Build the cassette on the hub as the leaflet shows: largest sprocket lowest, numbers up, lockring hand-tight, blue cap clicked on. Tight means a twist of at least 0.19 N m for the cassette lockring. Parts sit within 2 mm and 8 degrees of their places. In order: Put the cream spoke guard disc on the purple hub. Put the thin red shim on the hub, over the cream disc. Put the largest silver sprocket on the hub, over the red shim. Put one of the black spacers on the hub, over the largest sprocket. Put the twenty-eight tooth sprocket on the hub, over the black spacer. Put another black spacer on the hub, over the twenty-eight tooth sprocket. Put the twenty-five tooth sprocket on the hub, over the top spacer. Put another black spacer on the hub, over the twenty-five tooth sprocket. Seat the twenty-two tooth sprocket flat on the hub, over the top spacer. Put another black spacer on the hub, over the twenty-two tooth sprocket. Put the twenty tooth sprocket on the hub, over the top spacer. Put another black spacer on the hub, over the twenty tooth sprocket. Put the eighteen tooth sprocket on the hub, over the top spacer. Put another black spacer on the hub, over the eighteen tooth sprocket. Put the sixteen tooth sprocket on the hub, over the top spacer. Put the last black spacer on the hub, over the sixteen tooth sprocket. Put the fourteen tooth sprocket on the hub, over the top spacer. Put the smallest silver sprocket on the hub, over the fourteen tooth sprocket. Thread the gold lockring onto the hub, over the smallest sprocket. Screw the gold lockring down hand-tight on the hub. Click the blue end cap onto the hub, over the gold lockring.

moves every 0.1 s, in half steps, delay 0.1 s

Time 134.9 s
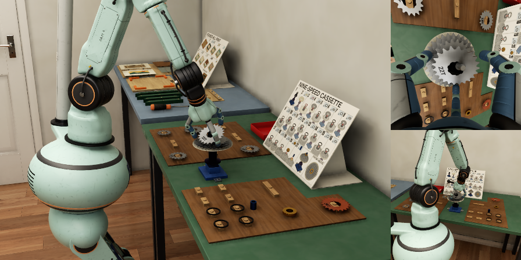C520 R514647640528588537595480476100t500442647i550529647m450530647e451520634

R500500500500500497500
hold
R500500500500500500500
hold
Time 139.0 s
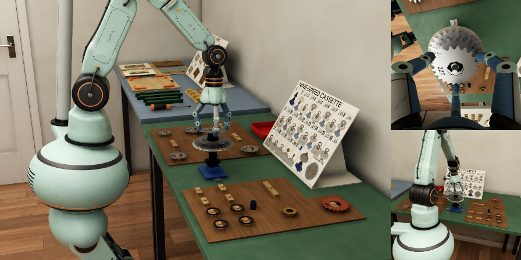C520 R516644643499599487592496460088t500447647i544525647m455525647e455522645

Ri495499499
hold
hold
R500504500
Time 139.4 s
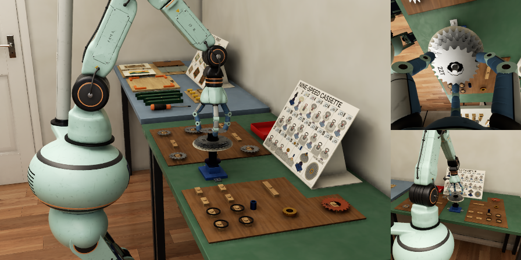C520 R517644643499599487591496460087t500447647i544526647m455525647e455522645

R499508502500498500500
R499506502500496500500
R500504500500496500500
R500502497500502500500
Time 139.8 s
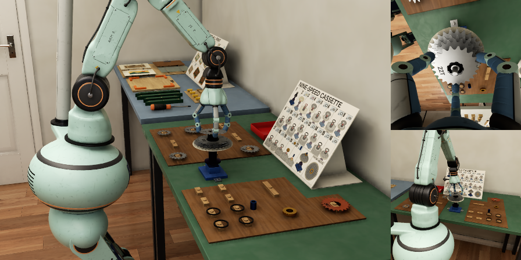C520 R516645643499599487592496461087t500447647i544526646m455525647e456523645

R500500497500508500500
R500500497
R500500497503498500500
R498502496508496499500
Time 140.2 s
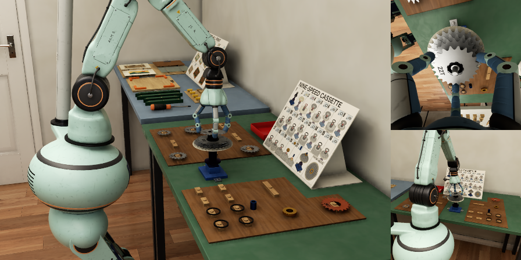C520 R516645643499599487591496458087t500447647i544526646m455525647e456523645

R498502496514498498500
R500502497518500499500i496497500
R501502498518500499500
hold
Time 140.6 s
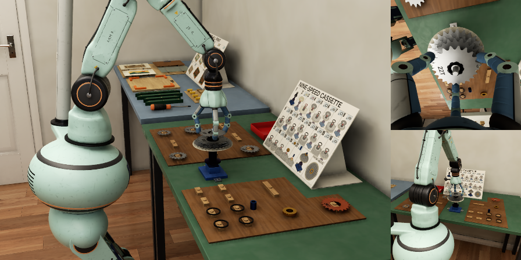C520 R516646642499600498592500460088t500447647i544525646m455525647e455522642

Ri496498500
hold
hold
R500506500
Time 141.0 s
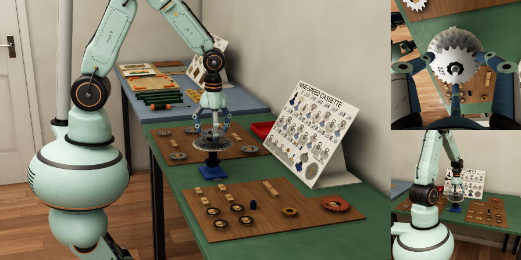C520 R516646642500600500592500460088t500447647i544525646m455525647e455522642

R500512500
R500516500
R500516500i497499500m504499500
R500510500t500501500i499500500m501500500
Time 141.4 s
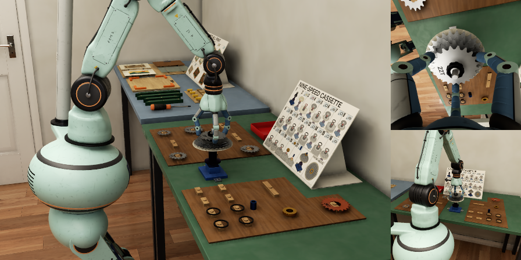C520 R516649642500600500592501460088t500447647i544525646m455525647e458523642

Rt500499500i501501500m499501500
Rt500496500i503502500m497501500
Rt500494500i505502500m495502500
Ri506504500m494503500
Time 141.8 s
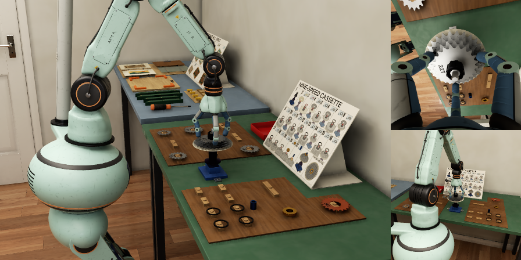C520 R516650642500600500592500460093t500444647i547527647m453527647e458523642

Rm496503500
hold
hold
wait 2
R500484500
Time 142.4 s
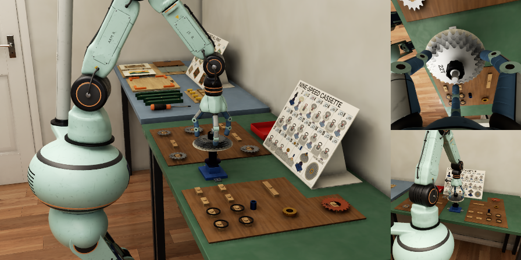C520 R516650642500600500592500460102t500441647i551530647m449529647e458523642

R500464500t500507500i495497500m505498500
R499442494t500513500i490494500m510495500
R501434488500496500500i489494500m510494500
R505452484500482500500i490494500m510494499
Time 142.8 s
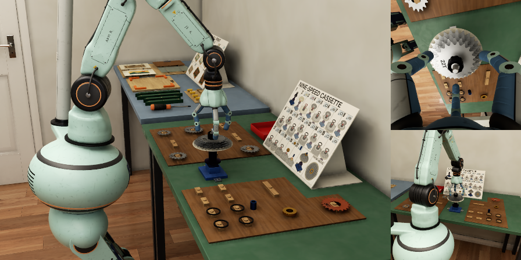C520 R516640642500600500592500460088t500449647i546526647m455527647e450520642

R506478479500470500500t500503499i490494500m510494499
R507494475500466500500t500510500i490494500m510494500
R507498472500464500500t500512499i495497500m508495500
R505500471500464500500t500504499i496498499m504498499
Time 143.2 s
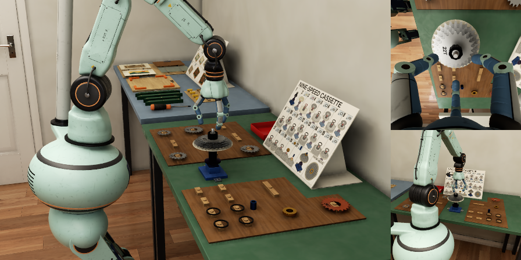C520 R518635637500600501598500481064t500458647i534520647m466520646e450520640

R506502469500464500500t500504500i497498500m503498500
R507504472500466500500t500502500i496498500m503498500
R508508468498466499500t500505500i496498500m504498500
R513518449498468499500t500501500i498499500m501499500
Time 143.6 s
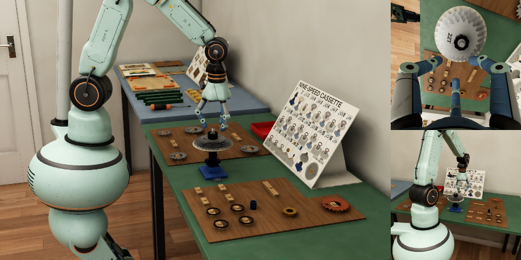C520 R519636630500600501600500508054t500464646i530518646m470517646e452520638

R517530427500470500500i500500501m499501500
R520540416500472500500i501500500
R521548409498472499500
R521550409498472499500
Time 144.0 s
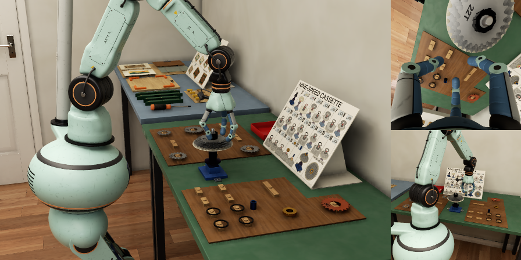C520 R523643614500600501595500530053t500465646i530517647m470517646e461525631

R521550409498474499500
R522550408498474499500
R522550411498472499500
R521550409498472499500
